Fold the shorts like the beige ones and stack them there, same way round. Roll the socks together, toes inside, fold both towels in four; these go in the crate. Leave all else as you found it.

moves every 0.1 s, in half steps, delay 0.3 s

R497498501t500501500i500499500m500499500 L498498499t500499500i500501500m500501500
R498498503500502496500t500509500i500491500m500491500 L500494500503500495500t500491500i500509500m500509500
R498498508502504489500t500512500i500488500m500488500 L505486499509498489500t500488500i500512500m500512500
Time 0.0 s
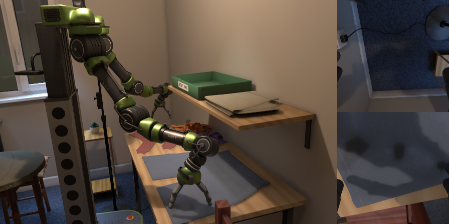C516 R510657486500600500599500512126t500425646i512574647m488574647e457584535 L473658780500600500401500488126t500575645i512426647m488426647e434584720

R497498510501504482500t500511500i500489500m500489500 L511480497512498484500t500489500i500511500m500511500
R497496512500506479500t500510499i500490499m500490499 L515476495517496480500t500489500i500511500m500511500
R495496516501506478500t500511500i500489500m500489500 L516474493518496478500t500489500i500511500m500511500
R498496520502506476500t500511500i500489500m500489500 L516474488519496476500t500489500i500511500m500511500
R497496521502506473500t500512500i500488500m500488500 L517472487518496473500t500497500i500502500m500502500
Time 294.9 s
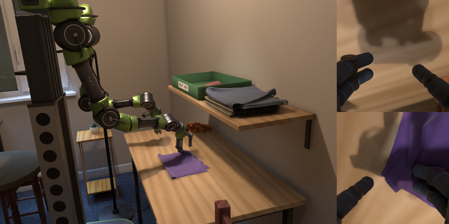C516 R515660626520596522435530430050t500466645i512533647m488533647e423586558 L476645672519598505520491598050t500534646i512467646m488467647e375589653

R534498508
R533496507
R531496506
R528496507
R527496509
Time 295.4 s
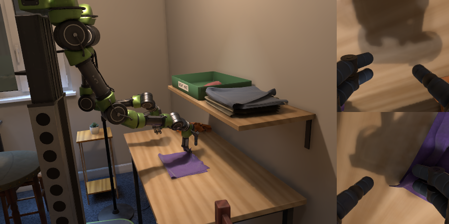C516 R524660629520596522435530430050t500466645i512533647m488533647e431583562 L476645672519598505520491598050t500534646i512467646m488467647e375589653

R524494507
R524490507
R520492505
R514492504
hold
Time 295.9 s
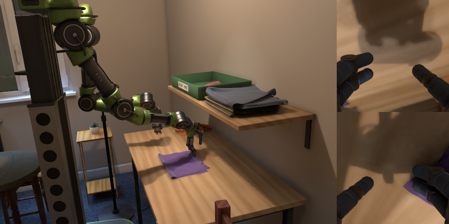C516 R530660631520595522435530430050t500466645i512533647m488533647e438579566 L476645672519598505520491598050t500534646i512467646m488467647e375589653

hold
hold
R486496485496490500500t500496500i500504500m500504500 L504500493498492496500t500504500i500496500m500496500
R474494473492480502500t500492500i500507500m500507500 L511502485498482492500t500507500i500493500m500493500
R464492463488472505500t500493500i500507500m500507500 L517504480498476487500t500507500m500493500
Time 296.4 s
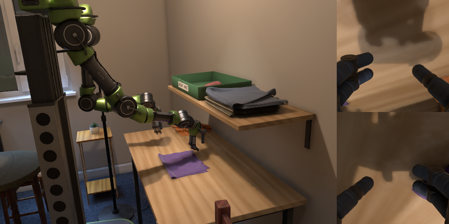C516 R533659632520596522435530430050t500466645i512533647m488533647e441577567 L476645672519598505520491598050t500534646i512467646m488467647e375589653

R462490462487470506500 L518504478499474486500
R460490461490468506500 L518504478496474486500
R460490461490468506500 L518502478495474485500
R461490459491468504500 L518504478495474485500
R460490461491468504500 L517504480495474485500
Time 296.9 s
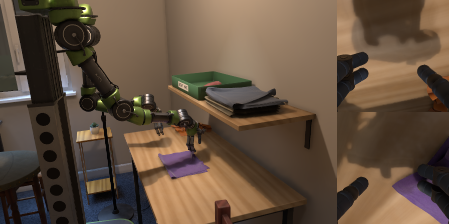C516 R528657626515597518446523419064t500459645i512540647m488540647e438580564 L479646669526596507506491599064t500541646i512460646m488460647e377590654

R460490461491468504500 L517504480495474485500
R460492461491466504500 L518504478493474484500
R460492461492466502500 L518504478492472486500
R460492461492466502500 L518504478492472486500
R462490462493466500500 L517504480492472486500
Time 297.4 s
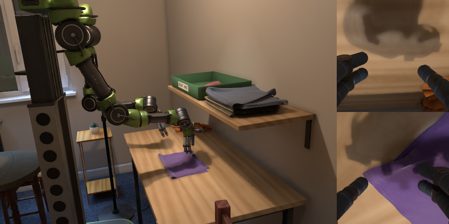C516 R519656617508599514467516407065t500459645i512540647m488540647e433583559 L483647665534593509485495599064t500541646i512460646m488460647e380590654

R464492463493466500500 L516504481490474485500
R465492465493466500500 L516504481489474487500
R466492466493464500500 L516504481489472487500
R467492469493464500500 L516502481489472487500
R470494468493464500500 L513504482488472488500
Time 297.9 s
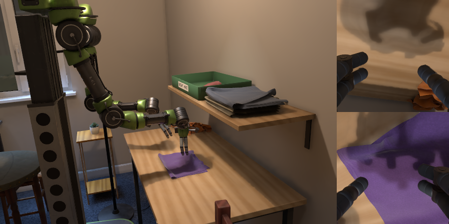C516 R511654609505599510492510401065t500459645i512540647m488540647e428585555 L487648661542590512465504594064t500541646i512460646m488460647e384590653

R472492472496464500500 L512504484486472487500
R471494474496464500500 L512502484485472489500
R474494478494464499500 L511502485485472489500
R477494480494464499500 L509504484484472491500
R482496483494462499500 L508504486484472491500
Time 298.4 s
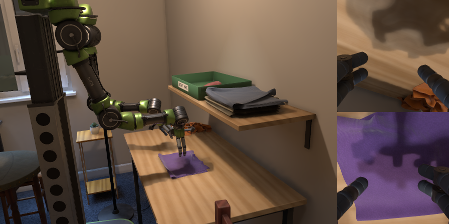C516 R505653602503600506518506402065t500459645i512540647m488540647e426586553 L491649657548587513447516584064t500541646i512460646m488460647e388590652

R486496485494462499500 L507502488484472491500
R488496488495462497500 L506502490483472493500
R487496490496462495500 L503502490482472494500
R489496491497462494500 L502502492482472494500
R491496492497460489500 L502502492482472494500
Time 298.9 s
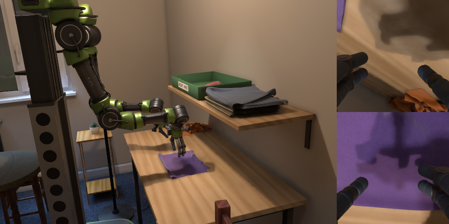C516 R501652598503600503545501411065t500459645i512540647m488540647e426586552 L493650654551585514433529568064t500541646i512460646m488460647e392590652

R491496492499460486500 L502502492482472494500
R490498494498460483500 L502502492482470494500
R490498494499460481500 L501502494482470494500
R491498495499462478500 L501502494482470494500
R492496493498462476500 L501502494481472493500
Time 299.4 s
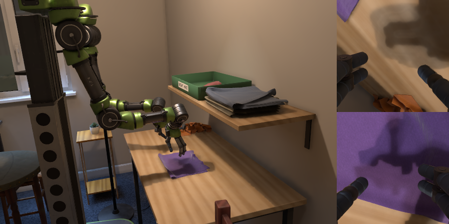C516 R499651596510599503569495427065t500459645i512540647m488540647e425586553 L494651652552584514422540548064t500541646i512460646m488460647e394590652

R492498493497462473500 L503502495481472493500
R492498493497460473500 L502500497481472493500
R491498495495460474500 L500500496482470494500
R493496496494462475500 L500500496482470494500
R493498496492464477500 L500502496482472494500
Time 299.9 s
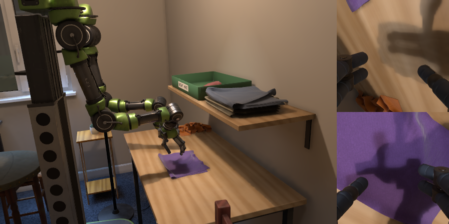C516 R498651595526596507585481450065t500459645i512540647m488540647e419588551 L495652651553584514416549524064t500541646i512460646m488460647e395590652

R497498498495476485500
L498500499492490498500
R497498501499496497500
hold
hold
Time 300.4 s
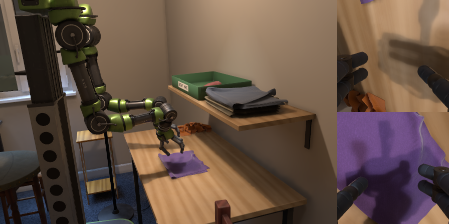C516 R497651594538592511590466473065t500459645i512540647m488540647e413589549 L495652650553584515415553502064t500541646i512460646m488460647e395590652

hold
R497498498494488494500 L498500499495490497500
R496498495490476489500 L499500497489480496500
R495498497487466486500 L500502496484474495500
R496498495486464487500 L500500496482472494500
R495498497484464488500 L500502496481472493500
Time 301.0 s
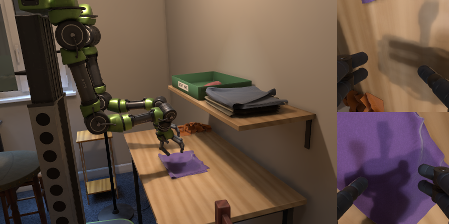C516 R497651594539591511590464476065t500459645i512540647m488540647e412589549 L495652650553584514416554499064t500541646i512460646m488460647e395590652

R495498497482464492500 L500502496482470492500
R493498496482464492500 L501502494482470492500
R495498497483464493500 L501502494482470492500
R493498496483466493500 L501502494481472493500
R494498494482466494500 L501502494481472493500
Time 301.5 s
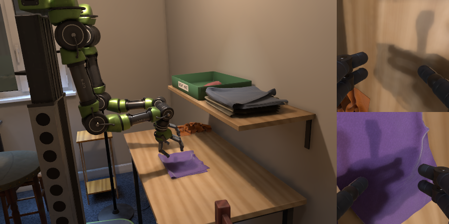C516 R497650594544589513589455504065t500459645i512540647m488540647e411589549 L496653649554583515421556475064t500541646i512460646m488460647e394590652

R494498494481466493500 L502502492482472492500
R495498497482466492500 L502502492482472492500
R493500496482466492500 L503502490482472492500
R493500496483466493500 L504502489482474492500
R492500493482466494500 L505502487482474492500
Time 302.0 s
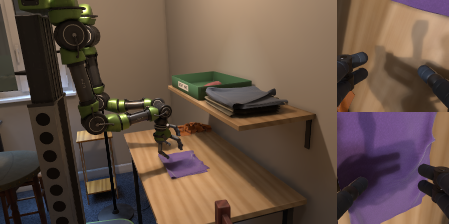C516 R496650593545588513582453533065t500459645i512540647m488540647e410589549 L496653648555582515432555451064t500541646i512460646m488460647e392590653

R492500493482466494500 L506502485482474492500
R491500495481466493500 L508502479481472493500
R491500495482466494500 L511502474481474493500
R490502494482468494500 L513502470481474493500
R490502494482468494500 L516502468482474492500
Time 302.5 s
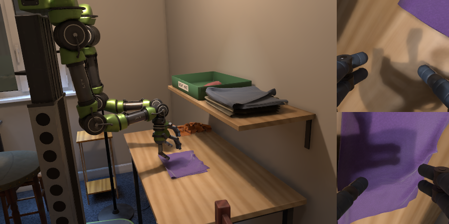C516 R495650592546588513568455558065t500459645i512540647m488540647e408590548 L498654646557581516447550432064t500541646i512460646m488460647e390590653

R490504494482468494500 L517502463481474493500
R490504494482468494500 L519504460482474494500
R490504494483468497500 L521504457480476498500
R490504494482468499500 L524502454481476501500
R491504495482468503500 L526500451480476507500
